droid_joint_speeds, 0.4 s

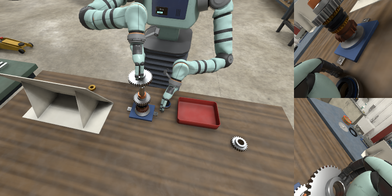R joints 73 36 -54 101 80 -103 89, 526 -27 257, 0 0 -100, 97 26 0, 35, tips 13 14 105, 18 63 105, 3 62 105. L joints 26 27 -44 105 35 -84 66, 448 89 14, 0 0 -100, -97 26 0, 81, tips 13 10 103, 18 -89 104, 4 -90 105. Torso joints 298. Base. Camera 950 115 625, -63 -17 -76, -27 96 1

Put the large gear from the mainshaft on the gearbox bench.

[-0.15, 0.43, 0.12, 0.43, 0.17, -0.01, 0.00, 0.75, 0.000, 0.000, 0.000, 0.000, 0.000, 0.000, 0.000, 0.000, 0.000, 0.00, 0.00, 0.00, 0.00, 0.00, 0.00, 0.00, 0.00, 0.000, 0.000, 0.000, 0.000, 0.000, 0.000, 0.000, 0.000, 0.000, 0.000, 0.000, 0.000, 0.000]
